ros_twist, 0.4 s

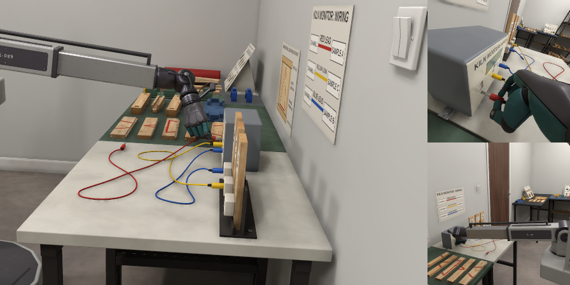R 906 131 42, 43 7 -90, 17 -99 1, 0, tips 18 36 104, 19 58 104, 7 33 74, -8 30 67, -17 31 59. Base. Camera 1142 -1339 467, -14 95 -28, 98 17 6

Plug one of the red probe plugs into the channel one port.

twist: {linear: {x: 0.015, y: 0.003, z: 0.002}, angular: {x: 0.00, y: 0.00, z: 0.00}}
gripper: {position: 0.000}
thumb: {thumb_x: -0.001, thumb_y: 0.005, thumb_z: -0.003}
index: {index_x: 0.001, index_y: -0.003, index_z: -0.002}
middle: {middle_x: 0.000, middle_y: -0.002, middle_z: -0.007}
ring: {ring_x: 0.000, ring_y: 0.000, ring_z: -0.002}
little: {little_x: -0.001, little_y: 0.000, little_z: -0.007}
cmd_vel: {linear: {x: 0.000, y: 0.000}, angular: {z: 0.000}}
